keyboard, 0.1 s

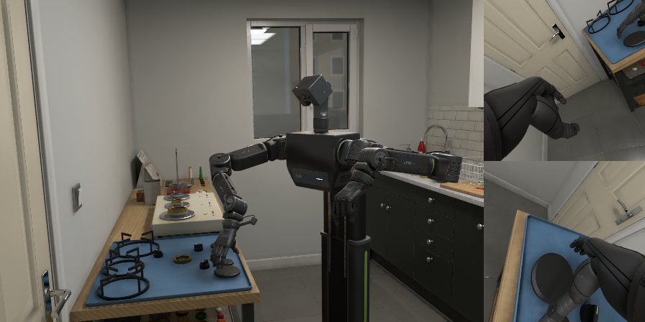R -64 559 1419, 2 100 4, -43 4 -90, 81, tips 13 -28 93, 18 105 93, 3 106 94, -10 107 91, -25 102 73. L 293 349 1183, 0 100 0, 91 0 42, 26, tips 13 -13 104, 12 -66 105, 5 -37 63, -8 -34 56, -18 -33 50. Base. Camera 609, 0 14 99, 100 3 0

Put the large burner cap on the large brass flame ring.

R> f6
